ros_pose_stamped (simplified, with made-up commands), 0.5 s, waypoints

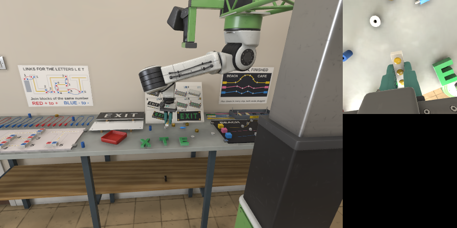R 581 264 87, 0 0 -100, -34 -94 0, 17. Base. Camera -452 376 537, 93 -12 -36, -12 -99 2
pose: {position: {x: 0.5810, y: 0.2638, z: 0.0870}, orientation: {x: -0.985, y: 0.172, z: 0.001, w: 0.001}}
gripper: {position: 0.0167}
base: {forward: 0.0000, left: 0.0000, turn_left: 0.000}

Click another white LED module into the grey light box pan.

pose: {position: {x: 0.6234, y: 0.1782, z: 0.1101}, orientation: {x: -0.993, y: 0.121, z: 0.001, w: 0.001}}
gripper: {position: 0.0000}
